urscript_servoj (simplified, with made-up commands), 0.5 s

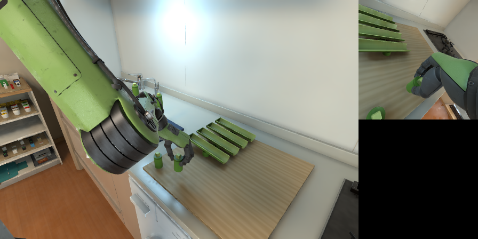R joints -28 38 112 -93 111, 245 -432 100, -1 2 -100, -8 -100 -2, 24, tips 15 27 124, 22 64 126, 4 66 125, -12 60 122. Torso joints 924. Base. Camera -266 -493 532, 87 9 -48, 9 -100 -3
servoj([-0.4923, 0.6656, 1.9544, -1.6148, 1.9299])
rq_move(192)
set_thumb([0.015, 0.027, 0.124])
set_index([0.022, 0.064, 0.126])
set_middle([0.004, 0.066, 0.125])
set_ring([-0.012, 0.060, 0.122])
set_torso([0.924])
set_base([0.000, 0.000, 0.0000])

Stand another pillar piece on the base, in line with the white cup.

servoj([-0.3468, 0.5913, 1.9158, -1.4569, 1.5165])
rq_move(232)
set_thumb([0.017, 0.053, 0.115])
set_index([0.020, 0.047, 0.120])
set_middle([0.004, 0.056, 0.122])
set_ring([-0.013, 0.060, 0.122])
set_base([0.000, 0.000, 0.0002])
